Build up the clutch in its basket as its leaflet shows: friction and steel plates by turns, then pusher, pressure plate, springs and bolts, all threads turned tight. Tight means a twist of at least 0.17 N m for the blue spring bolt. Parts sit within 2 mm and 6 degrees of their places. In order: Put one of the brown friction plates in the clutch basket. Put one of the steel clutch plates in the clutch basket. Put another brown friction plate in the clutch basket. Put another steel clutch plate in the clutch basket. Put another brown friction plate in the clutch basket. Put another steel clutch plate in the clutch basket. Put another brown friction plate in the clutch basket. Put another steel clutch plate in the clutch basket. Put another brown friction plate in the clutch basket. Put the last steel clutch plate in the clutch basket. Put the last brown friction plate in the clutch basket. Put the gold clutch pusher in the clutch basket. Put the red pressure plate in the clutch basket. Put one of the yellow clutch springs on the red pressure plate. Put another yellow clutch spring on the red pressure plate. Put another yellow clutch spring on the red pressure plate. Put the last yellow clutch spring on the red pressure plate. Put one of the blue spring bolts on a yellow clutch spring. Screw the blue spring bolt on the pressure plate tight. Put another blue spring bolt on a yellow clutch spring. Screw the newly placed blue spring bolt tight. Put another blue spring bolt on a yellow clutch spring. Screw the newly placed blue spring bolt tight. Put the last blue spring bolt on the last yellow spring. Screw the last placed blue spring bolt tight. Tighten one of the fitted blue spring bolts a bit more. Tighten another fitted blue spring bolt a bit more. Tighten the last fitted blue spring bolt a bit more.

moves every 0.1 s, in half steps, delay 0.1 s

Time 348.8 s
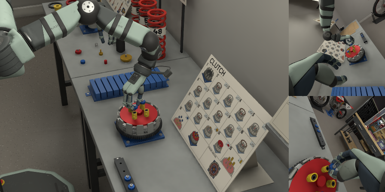C535 R486733564500600501428500431016t513525604i520554605m505552605r491536547e449649578 L458704631504596474424520562029t513482605i520440605m505440606r492466555e388623688

R497516499
R497510499
hold
Rt500510498i500496499
Rt500508498i500497499m500496499
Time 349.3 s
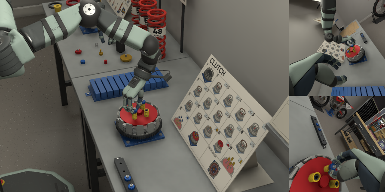C535 R486736564500600501428500431016t512524604i520553605m505552605r491536547e450651579 L458704631504596474424520562029t513482605i520440605m505440606r492466555e388623688

R498500496500506500500t500509498
R499502498500542500500t501511497i499496499m500495499e540510426
R502502499500580500500t501513496i499495498m500494498
R503502497500600500500t501514496i499493498m500494498
R501500497500610500500t502513496m500493497
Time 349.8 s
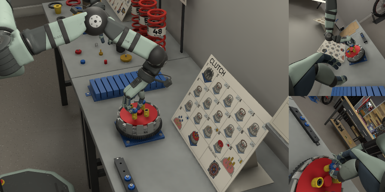C535 R487736564500600500406500466015t511526604i520554605m505552605r491536547e456652565 L458704631504596474424520562029t513482605i520440605m505440606r492466555e388623688

R499500498500614500500m500492497
R499500498502614499500t504512497
R498500496502614499500
R497500497500616500500
R497500497500616500500
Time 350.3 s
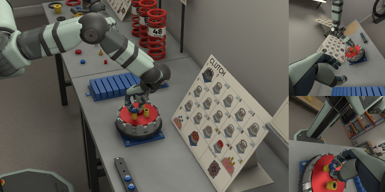C535 R487736564500600500425500567014t511526604i521554605m506552605r491536547e458645538 L459704631504596474424520562029t513482605i520440605m505440606r492466555e388623688

R497500497499614498500
R497500497499614498500t504511497i498494498m499494498e466454452
R495502498500614500500
R495502498500614500500
R495500498498614501500m500495498
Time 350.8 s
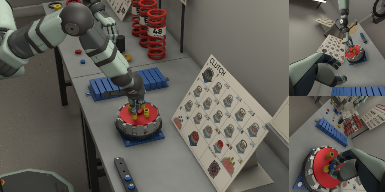C535 R487736564500600501525499597015t512525604i520554605m505551605r491536547e449631524 L458704630504596474424520562029t513482605i520440605m505440606r492466555e388623688

R494500501498606501500
R494500501499598498500
R496500500499594498500
R496500500499586498500
R496498502497580499500
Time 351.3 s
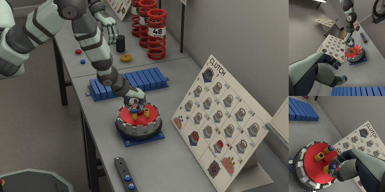C535 R487736563499600501594500534015t513525604i520554605m505551605r491536547e445623533 L459704630504596474424520562029t513482605i520440605m505440606r492466555e388623688

R496498502497580499500t502512496i499493498m500494498
R497498503499582498500
R499498503499586498500
R501498502499598498500
R501498502499608498500t503513496
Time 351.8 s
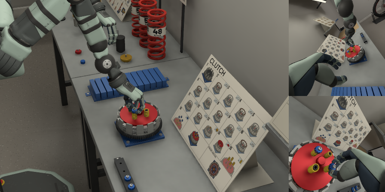C535 R486736563499600500590501456015t512525604i520553605m505551605r491536547e443623561 L458704631504596474424520562029t513482605i520440605m505440606r492466555e388623688

R501498502499612498500t503514496
R501498502499614498500
R503498501499614498500
R502498499500614500500
R502498499500614500500
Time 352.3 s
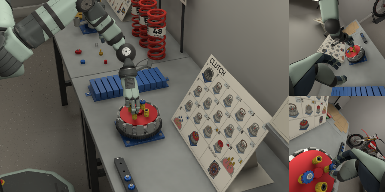C535 R486736564500600500493500400015t511525604i520553605m505552605r491536547e448638571 L458704631504596474424520562029t513482605i520440605m505440606r492466555e388623688

R502500499499614498500t505513496i499494498m499494497
R501500497499614498500
R501500497502614499500
R501500497502614499500e529554461
R500500496500612500500t503511497e528530438
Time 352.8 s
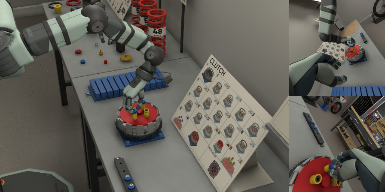C535 R487736564500600500413500450014t512526604i520554605m504552605r491536547e455652568 L458704631504596474424520562029t513482605i520440605m505440606r492466555e387623688

R500498496500576500500t501504499i499497499m500497499
R498496496500530500500t499499500i500499500m500500501
R498496496t500499500i500501500m500501500
R498496496t500499500
R497494499t500499500i500501500m500500499
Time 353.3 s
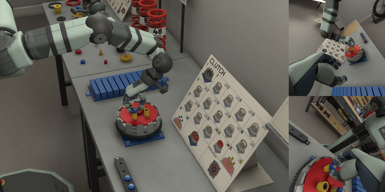C535 R487736564500600500400500493018t512525604i520556605m504554606r491536547e459655558 L458704631504596474424520562029t513482605i520440605m505440606r492466555e388623688

R497494499500496500500t500497500i500502500m500501499
R497494499500460500500t500496500i500504500m500503499
R496492500502414499500i500503500m500503499
R496490502500392500500i500501500
R496494500500388500500t501499500m500502500r500499503
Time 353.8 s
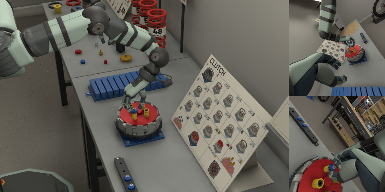C535 R487734564500600500418500443025t512521604i520559605m504558605r491536547e454648568 L459704631504596474424520562029t513482605i520440605m505440606r492466555e388623688

R496498500500388500500m501502501r500498505
R497498499500388500500t501499501r500498506e458444533
R497498499499388498500i500501500r500499505
R497498497499388498500t500499500
R497498499500388500500r500500502
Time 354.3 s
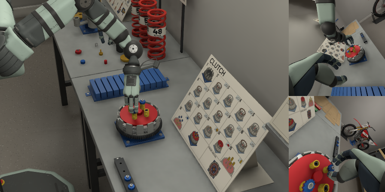C535 R487734564500600500502500400027t512520605i520559605m505560606r491534554e445635575 L458704631504596474424520562029t513482605i520440605m505440606r492466555e388623688

R499500498500388500500
R499500498500388500500
R499498498500388500500
R499498498502396499500
R498500496502406499500
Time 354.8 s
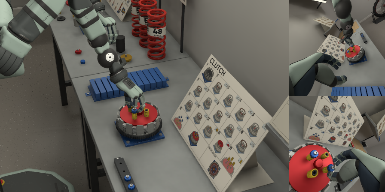C535 R486734564499600500589501454028t512519604i520560605m505560606r491534555e437623572 L458704631504596474424520562029t513482605i520440605m505440606r492466555e388623688

R498500496500412500500e518486425
R499500498500418500500
R499500498500420500500
R501500497500416500500
R501500497501410502500
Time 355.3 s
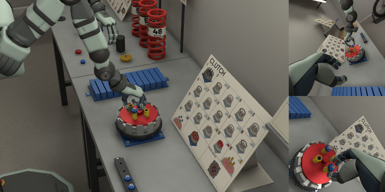C535 R486734564500600499594501534028t512519604i520560605m505560606r491534555e442619549 L459704631504596474424520562029t513482605i520440605m505440606r492466555e388623688

R501500497501406502500
R499500498502398499500
R500500500502390499500
R500500500500386500500
R500498500498386501500
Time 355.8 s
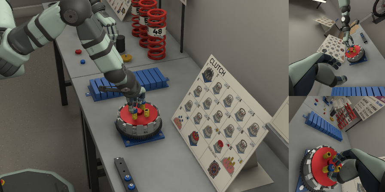C535 R487734564501600500525500597028t512519604i520560605m505560606r491534555e448627531 L459704631504596474424520562029t513482605i520440605m505440606r492466555e388623688

R500498500501386502500
R498500501501388502500
R496500502500388500500
R496498502498388501500
R496500500498388501500
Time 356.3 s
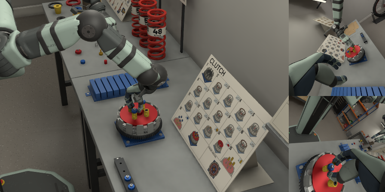C535 R487734564500600501425500566028t512519604i520560605m505560606r491534555e457642538 L459704631504596474424520562029t513482605i520440605m505440606r492466555e388623688

R496502500500388500500
R496504502500390500500
R496506502499390498500t500501501i500498500m500497500e492524593
R496508500497392499500t500504501i500495500m500494500e473502623
R494508501498398501500t500505500i500495500e450494641
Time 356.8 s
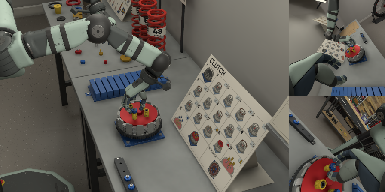C535 R487736564500600500410500455025t512520605i520558605m505557606r491534555e457653564 L459704631504596474424520562029t513482605i520440605m505440606r492466555e388623688

R496502502500434500500t500506500i500495500m500495500
R500496500499474498500t500503499i500499500m500498499
Rt501507498i499496499m500496498r500500499
R500500496t501511496i499493498m500494497r500500497
Rt501513496i499493498m500493497
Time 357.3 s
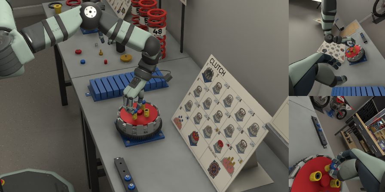C535 R487737564500600500428499430017t513526604i520556606m505555605r491534555e450653578 L458704631504596474424520562029t513482605i520440605m505440606r492466555e388623688

Rt502513496i499492498m500491497
R497498497502504499500r500500498
Rr500500498
R498498496500506500500t501513496r500500498
R497500497500536500500t501509497i499495498m500494497r500500498
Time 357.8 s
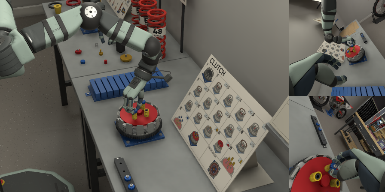C535 R487737564500600500427500432015t513526604i520554605m505554605r491534551e451653578 L458704631504596474424520562029t513482605i520440605m505440606r492466555e388623688

R497500497499576498500m500495498r500501498
R498500496500598500500r500501498
R498498496502606499500t501510497i499496499r500501498
R497498497502610499500t502511497i499495499m499494498
R497498497500614500500t503512497i499494499m499492497r500501499
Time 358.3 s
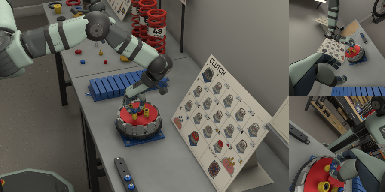C535 R487737564500600500400500505016t512526604i520554605m506554605r491535548e459650553 L459704631504596474424520562029t513482605i520440605m505440606r492466555e388623688

R495500498500614500500t503514496
R495500498500612500500
R496500500500612500500
R496500500499612498500
R495500498499612498500
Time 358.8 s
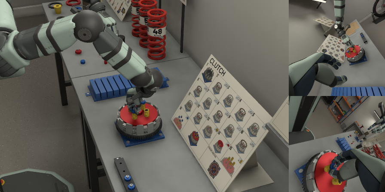C535 R487737563499600500458500591015t512526604i521554605m505553605r491536547e455640532 L459704630504596474424520562029t513482605i520440605m505440606r492466555e388623688

R495500498500612500500
R496500500500612500500
R496500500499612498500
R496500500499606498500
R496500500497598499500
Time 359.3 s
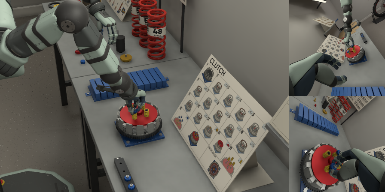C535 R487737563500600501568500573015t512526604i521554605m505553605r491536547e446627524 L458704630504596474424520562029t513482605i520440605m505440606r492466555e388623688

R496498500497592499500
R497498499499584498500
R497498499499578498500
R497498499497578499500
R498498501500582500500t501508498i498495498m500495498
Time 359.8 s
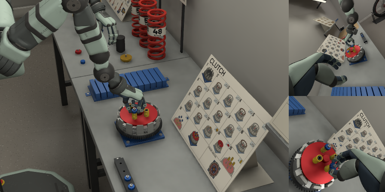C535 R486737563500600500600500509015t513527604i521555606m505553605r491536547e445622542 L459704631504596474424520562029t513482605i520440605m505440606r492466555e388623688

R500498500500588500500t501509497i498494498
R500498500499594498500t502511497i498493498m500494498
R500498500499604498500t502514495m500493497
R502498499499612498500t503515495i499492498
R501498497499614498500m500493497
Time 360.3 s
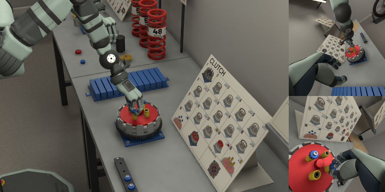C535 R486737564500600500568500427015t512526604i520554605m505553605r491536547e443627567 L458704631504596474424520562029t513482605i520440605m505440606r492466555e388623688

R501498497500614500500
R501498497500614500500
R500498496502614499500
R500498496502614499500
R500498496500614500500
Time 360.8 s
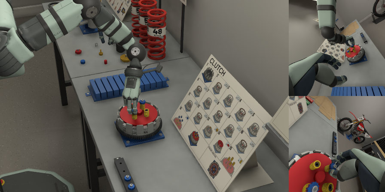C535 R487737564500600500457500410014t512526604i520554605m505553605r491536547e451644570 L459704631504596474424520562029t513482605i520440605m505440606r492466555e388623688

R500498496500614500500
R498500494502612499500e527550467
R498500494502612499500t503514496i498493498m500494498e528528438
R498498494500588500500t501507498i499497499m500497499
R498496494500540500500t499500500i501500500m500501500
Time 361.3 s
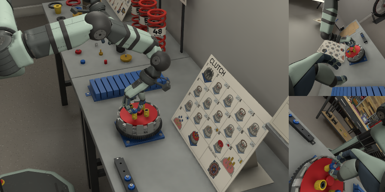C535 R487737564500600500401500483015t512526604i520554605m505553605r491536547e458654562 L459704631504596474424520562029t513482605i520440605m505440606r492466555e387623688

Rt501500500i500501500
R497494497t501500500i500501500m500501500
Rt501500500i500501500
R497496497502500499500t500499500i500501500m500501500
R497494497502474499500t500495500i500505500m500505500
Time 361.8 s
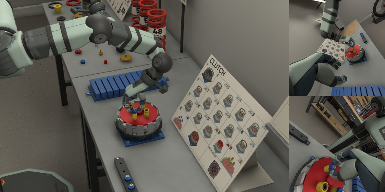C535 R487736564500600500400500493019t512524604i521555606m505555605r491536547e459655558 L458704631504596474424520562029t513482605i520440605m505440606r492466555e388623688

R497492499500428500500t501494500m500506500r500499504
R496490502500396500500t501496500r500498505
R494494502500388500500i499501500m500501500r500498506
R496496500499388498500r500499505
R497498497499388498500e458444538
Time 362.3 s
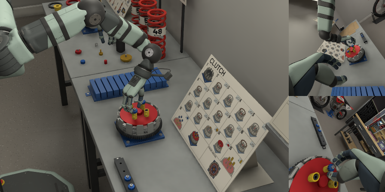C535 R487735564500600500436500423029t512519604i520560606m505560605r491534553e453646569 L458704631504596474424520562029t513482605i520440605m505440606r492466555e388623688

R498498496500388500500
R497498499500388500500
R498498501500388500500
R497500499500388500500
R498500496500388500500
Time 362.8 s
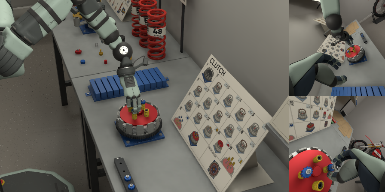C535 R486735564499600500538500408028t512519604i520560606m505560605r491534555e441630575 L458704631504596474424520562029t513482605i520440605m505440606r492466555e387623688

R499500498500388500500
R499498498502394499500
R498500496502404499500
R498500496500412500500e518484431
R499500498500416500500
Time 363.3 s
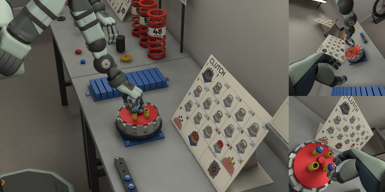C535 R486735564499600500598501483028t512519604i520560606m505560605r491534555e439621566 L458704631504596474424520562029t513482605i520440605m505440606r492466555e388623688

R499500498502420499500
R501500497502422499500
R501500497500416500500
R499500498500408500500
R500500500500400500500
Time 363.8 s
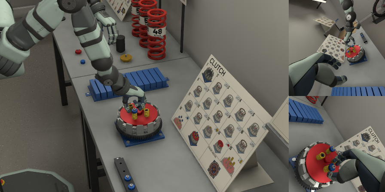C535 R486735563500600500581500558028t512519604i520560606m505560605r491534555e444621540 L459704631504596474424520562029t513482605i520440605m505440606r492466555e388623688

R500500500501392502500
R500500500501388502500
R500498500500386500500
R500498500500386500500
R498500501500388500500
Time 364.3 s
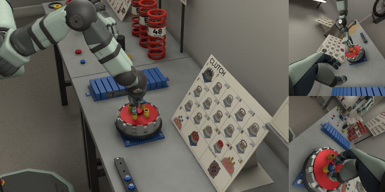C535 R487735563500600500490500599028t512519604i520560606m505560605r491534555e451631532 L459704631504596474424520562029t513482605i520440605m505440606r492466555e388623688

R496500502500388500500
R496498502501388502500
R497500499498388501500
R497500499498388501500
R496502502498388501500
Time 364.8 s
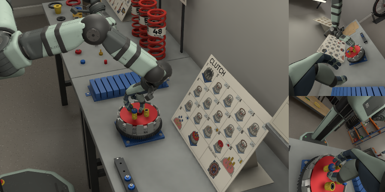C535 R487735563500600500407500537028t512519604i520560606m505560605r491534555e459647542 L459704631504596474424520562029t513482605i520440605m505440606r492466555e388623688

R496506502499388498500i500499500
R494508502500392500500t500504500i500495500m501496500e483518607
R494510501498396501500t500505500i500494500m501495500e458500636
R496504500499418498500t500505500i500494500m500495500e449498624
R498496501499458498500t500504500i500496500m500495500
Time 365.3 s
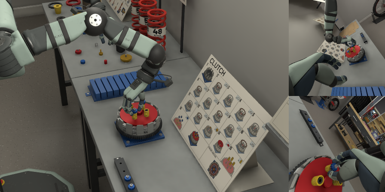C535 R487738564500600500421500439021t512522604i520555606m506556605r491534555e455654569 L459704631504596474424520562029t513482605i520440605m505440606r492466555e387623688

Rt501500500i500498500m500499500
Rt500503499i499495499m500498499
Rt501509497i499493497m500495497r500500498
R497500497500520500500t501513496i499492497m500493497
R497500497500556500500t502513496i499492497r500500497
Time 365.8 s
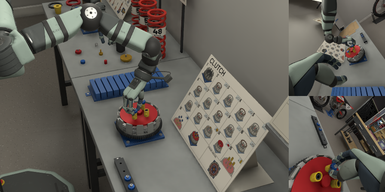C535 R487737564500600499424500435016t513525604i520554605m506554605r491534554e452654575 L458704631504596474424520562029t513482605i520440605m505440606r492466555e388623688

R498500496502586499500
R498498496502602499500r500500498
R497498497500610500500r500500498
R497498497500612500500r500500498
R497498497500612500500
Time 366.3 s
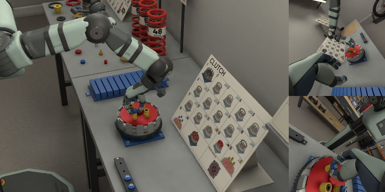C535 R487737563500600500401500515015t512526604i520553605m506554605r491534551e459651550 L459704631504596474424520562029t513482605i520440605m505440606r492466555e388623688

R495498498502614499500m499493497r500501498
R495500498501614497500
R495500498500612500500
R497498499500612500500r500501498
R497498499500612500500
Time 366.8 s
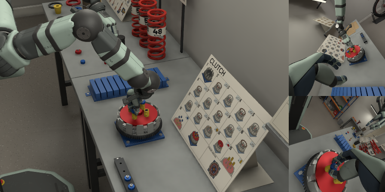C535 R487737563500600500468500595015t512526604i520553605m505553605r491535549e455639531 L459704631504596474424520562029t513482605i520440605m505440606r492466555e388623688

R495500498499612498500e467458464
R495500498497612499500
R495498498498610501500e482466514
R495498498499602498500
R497498499499596498500
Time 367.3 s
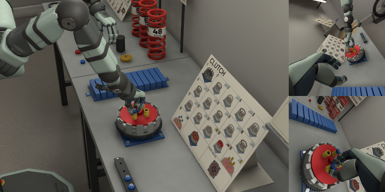C535 R486737564499600500567500574015t512526604i520554605m505554605r491535547e447627525 L459704631504596474424520562029t513482605i520440605m505440606r492466555e388623688

R497498499499588498500
R497498499499582498500
R497498499500578500500
R497498499500580500500
R497496499500584500500
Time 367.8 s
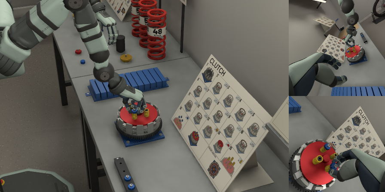C535 R486738564500600501600500502015t513526604i520554605m505553605r491535547e445622547 L459704631504596474424520562029t513482605i520440605m505440606r492466555e388623688

R497496499499586498500
R499498498497596499500
R499496498500608500500
R499496498499612498500
R501498497499614498500
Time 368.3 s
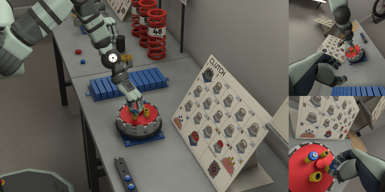C535 R486738564500600500562501422015t513526604i520554605m505553605r491535547e443628569 L458704631504596474424520562029t513482605i520440605m505440606r492466555e388623688

R500498496499614498500
R498498496500614500500
R498498496502614499500
R498498494502612499500
R496498495500612500500
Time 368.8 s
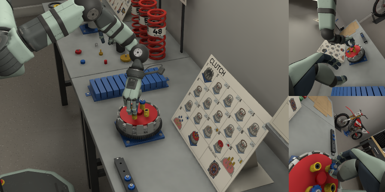C535 R487738564500600500459500409015t513525604i520553605m505553605r491535547e450642571 L459704631504596474424520562029t513482605i520440605m505440606r492466555e388623688

R497498497500614500500m500495498r500501500
R497498497502614499500e527548458
R496498495502606499500t501511497i499495499m500496499e526528434
R496496495501568502500t500504499i500498499m500498499e515510450
R497496497500524500500t500499500i500501500m500500499r500499500
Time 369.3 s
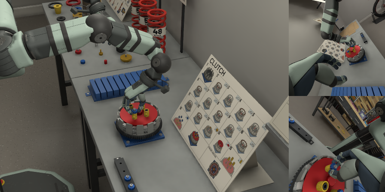C535 R487738564500600500401500489015t512525604i520553605m505553605r491536547e458655560 L459704631504596474424520562029t513482605i520440605m505440606r492466555e387623688

R496494500m500500499
R496494500t501499500i500501500m500500499
R497496497t501499500i500501500m500501500
R497496497500494500500t501498500i500503500m500503500
R497492499500456500500t501496500i500504500m500504500
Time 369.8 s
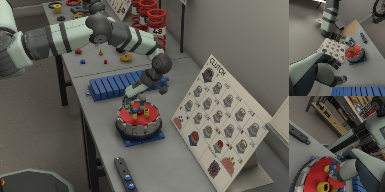C535 R487737563500600500400500493019t512523604i520555605m505555604r491535547e459654556 L458704631504596474424520562029t513482605i520440605m505440606r492466555e387623688

R496490502500410500500t500497500i500503500
R494492502500390500500i500502500r500499502
R496494500500386500500m500501501r500499504
R497498499500388500500i500501500r500500506
R497498499500388500500t500499500r500499505
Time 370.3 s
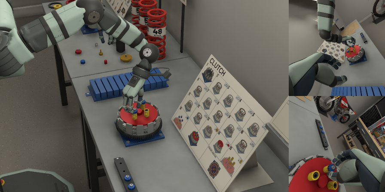C535 R487735564500600500443500418026t513520604i520559605m505559605r491534550e452645570 L458704631504596474424520562029t513482605i520440605m505440606r492466555e388623688

R497498497500388500500r500499504
R497498499500388500500
R497498499499388498500r500500502
R499498498499388498500
R499500498500388500500
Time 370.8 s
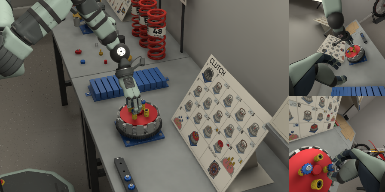C535 R486735564500600500547500412027t513519604i520559605m505559605r491533555e441630574 L458704631504596474424520562029t513482605i520440605m505440606r492466555e388623688

R499500498500390500500
R498500496500398500500
R498500496500408500500e511480441
R499498498502414499500
R499498498502418499500e523492403
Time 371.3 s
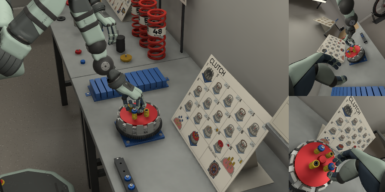C535 R486736564499600499599500489027t513519604i520559605m505559605r491534556e439621564 L458704631504596474424520562029t513482605i520440605m505440606r492466555e388623688

R499500498500422500500
R501500497500420500500
R501500497501412502500
R499500498501404502500
R500500500500396500500
